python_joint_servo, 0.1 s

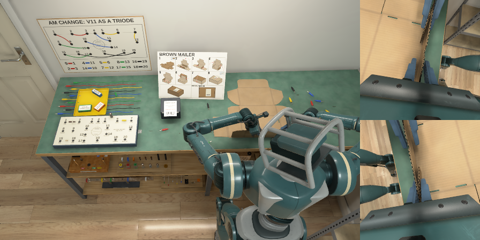R joints 94 57 -115 111 -75 44 -45, 419 -160 51, 4 50 -87, 100 -4 2, 8. L joints 70 26 -85 101 -99 57 -21, 422 -48 54, 0 -55 -84, -100 3 -3, 20. Torso joints 383. Base. Camera -374 396 1360, 57 1 -82, -2 -100 -2
right.servo_j([1.638, 0.998, -2.012, 1.939, -1.306, 0.775, -0.790])
right.gripper.move(0.008)
left.servo_j([1.214, 0.461, -1.489, 1.759, -1.721, 0.998, -0.375])
left.gripper.move(0.020)
torso.move(0.383)
base.move(0.000, 0.000, 0.000)

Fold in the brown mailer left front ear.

right.servo_j([1.638, 0.995, -2.011, 1.936, -1.301, 0.780, -0.795])
right.gripper.move(0.001)
left.servo_j([1.259, 0.522, -1.453, 1.820, -1.663, 1.048, -0.376])
left.gripper.move(0.056)
